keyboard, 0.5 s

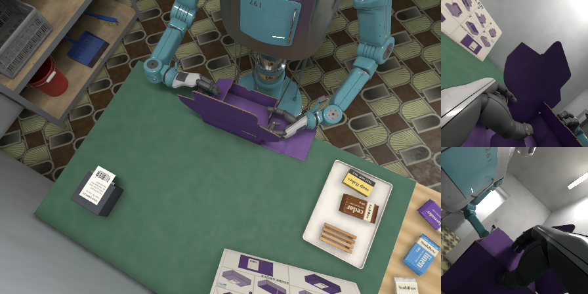R -104 896 490, 70 64 -33, 58 -77 -27, 58, tips 15 10 125, 21 84 125, 4 82 125. L 86 915 394, -91 -2 42, 42 1 91, 36, tips 20 -12 125, 17 -82 126, 6 -43 73. Base. Camera 1847, -8 95 31, 100 8 0

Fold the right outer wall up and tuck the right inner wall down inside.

R> d7 f8 s3 i7 j15 L> z3
